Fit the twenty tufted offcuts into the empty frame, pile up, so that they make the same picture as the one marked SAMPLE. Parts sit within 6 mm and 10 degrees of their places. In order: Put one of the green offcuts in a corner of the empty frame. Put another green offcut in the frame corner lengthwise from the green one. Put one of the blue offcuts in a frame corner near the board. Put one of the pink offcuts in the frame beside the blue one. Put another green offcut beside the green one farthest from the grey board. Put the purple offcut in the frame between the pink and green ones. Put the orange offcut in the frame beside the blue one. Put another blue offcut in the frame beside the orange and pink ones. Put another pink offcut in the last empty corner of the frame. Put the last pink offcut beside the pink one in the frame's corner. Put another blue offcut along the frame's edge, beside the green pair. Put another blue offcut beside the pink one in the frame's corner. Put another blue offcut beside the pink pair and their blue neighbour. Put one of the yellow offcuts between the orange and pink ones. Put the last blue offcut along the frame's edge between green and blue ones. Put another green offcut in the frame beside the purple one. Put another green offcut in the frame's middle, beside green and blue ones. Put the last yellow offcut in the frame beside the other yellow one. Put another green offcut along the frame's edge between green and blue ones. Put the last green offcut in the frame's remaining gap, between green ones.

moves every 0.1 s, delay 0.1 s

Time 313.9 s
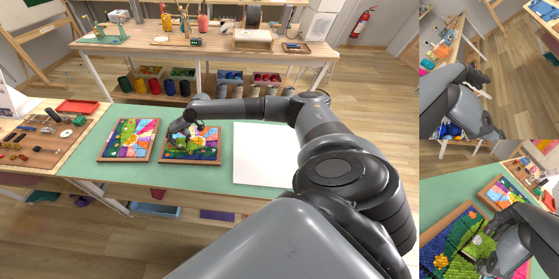C550 R466644363500600499401500490042t517516623i526574625m506575625r486542556e566570330 L343581259500600500599500514096t517513622i529394623m506393625r482393621e388530172 E469550

R502500501491498508500
R501500501491499508500
R501502501494500505500
R501504500
R502503503
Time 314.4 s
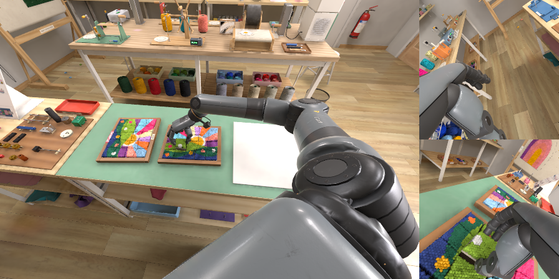C550 R466645362488598485402486488042t517516623i526574625m506575625r486542556e566574329 L343581259500600500599500514096t517513622i529394623m506393625r482393621e388530172 E469550

R503502504501500498500e498496502
R500504501508500492500e497489505
R496506497514500488500e497486506
R496505496510500492500
R498503498
